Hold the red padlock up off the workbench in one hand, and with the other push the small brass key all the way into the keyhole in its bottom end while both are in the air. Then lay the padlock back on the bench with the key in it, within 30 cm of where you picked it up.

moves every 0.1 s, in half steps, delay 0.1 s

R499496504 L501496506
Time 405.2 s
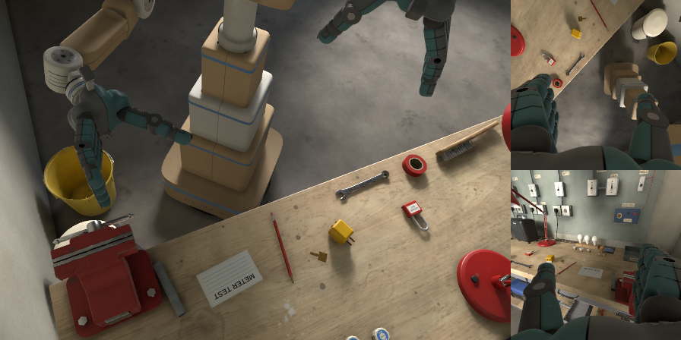C559 R462654341567507426426498433156t500404681i543593684m514593684r486593684l457593684e438656469 L566602372500600499407500536156t500597680i543407683m514407683r486407683l457407683e611505436

L499498506500500502500
L489504506501500506500
L474514504502502516500
L460522502504504528500
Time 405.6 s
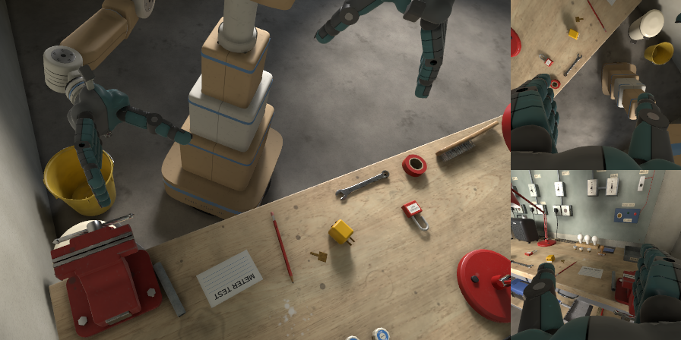C559 R462654341567508426426498433156t500404681i543593684m514593684r486593684l457593684e438656470 L564603372496600500407497536156t500597680i543407683m514407683r486407683l457407683e611506436

L446526502503502538500
L433528497502500546500
L426524492500496555500
L423520483498490561500
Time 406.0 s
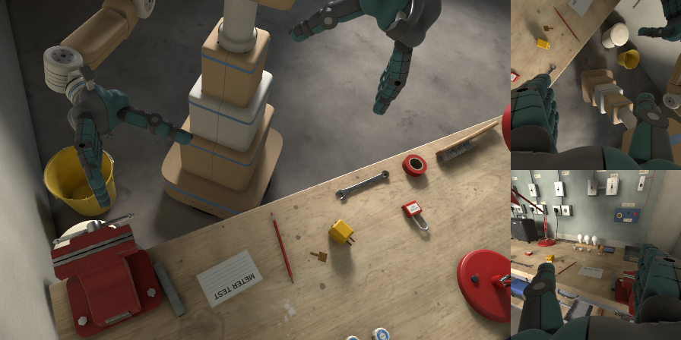C559 R462654341567508426426498433156t500404681i543593684m514593684r486593684l457593684e438656469 L550609370467594503413468537156t500597680i543407683m514407683r486407683l457407683e617512431

L431514469495482563500
L447508453491472562500
L469508440490462558500
L498514430491452550500e554588494
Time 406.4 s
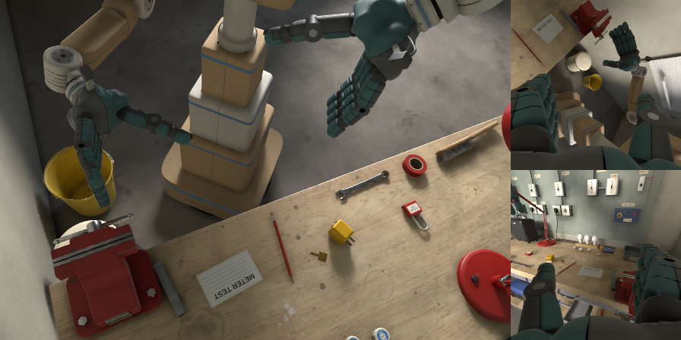C559 R462654341567508426426498433156t500404681i543593684m514593684r486593684l457593684e438656470 L536613360429570491431433527156t500597680i543407683m514407683r486407683l457407683e629528426

L530528423494442541500e553594505
L558546427496438531500e553596517
L584566438501436518500e548596526
L601584458507436509500e543590534
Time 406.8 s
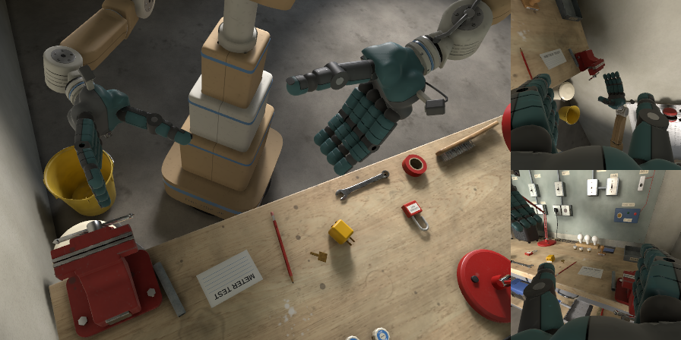C559 R462654341567508426426498433156t500404681i543593684m514593684r486593684l457593684e438656470 L544622342424548457445416504156t500597680i543407683m514407683r486407683l457407683e640547427

L608596481514440502500
L610606505520446495500
L600602522523454493500
L588594538525462490500
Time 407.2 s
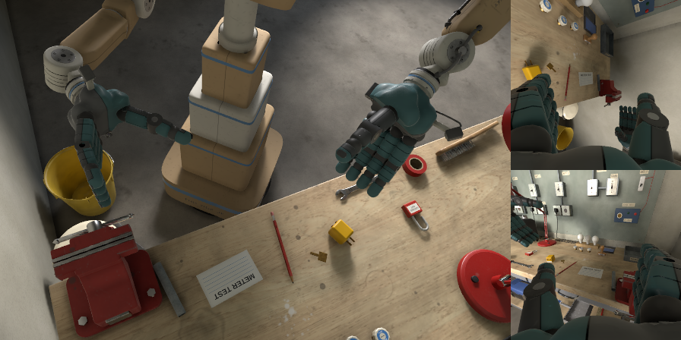C559 R462654341567508426426498432156t500404681i543593684m514593684r486593684l457593684e438656470 L567645337446553435451417472156t500597680i543407683m514407683r486407683l457407683e649567435

L573580544523470491500
L555562545521478491500
L536540537515486494500
L520520526510492497500
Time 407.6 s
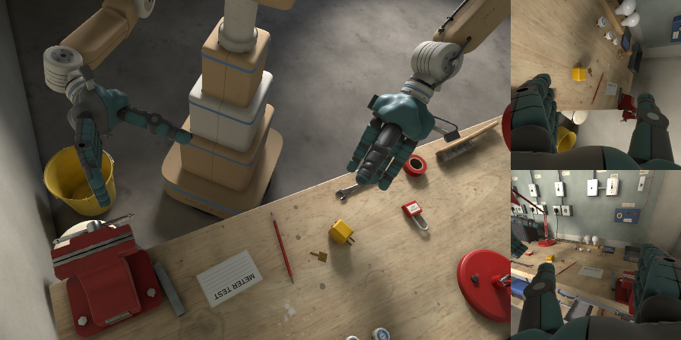C559 R462654341567507426426498432156t500404681i543593684m514593684r486593684l457593684e438656469 L582663345463566435455426450156t500597680i543407683m514407683r486407683l457407683e652577444

hold
L503494508502498498500
hold
hold
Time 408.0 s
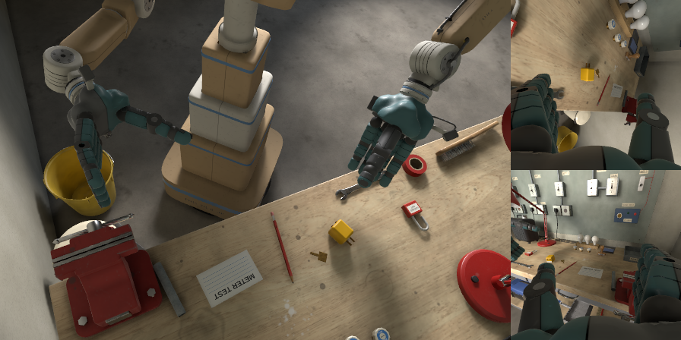C559 R462654341567507426426498433156t500404681i543593684m514593684r486593684l457593684e438656469 L584665347466569436455428447156t500597680i543407683m514407683r486407683l457407683e652578445

hold
hold
Rt500505500i500495500m500495500r500495500l500495500 L503492506t500494500i500506500m500506500r500506500l500506500
R499496504498498498500t500511500i500489500m500489500r500489500l500489500 L505494505t500489500i500511500m500511500r500511500l500511500
R499496506t500511500i500488500m500488500r500488500l500488500 L506494503500496500500t500488500i500512500m500512500r500512500l500512500
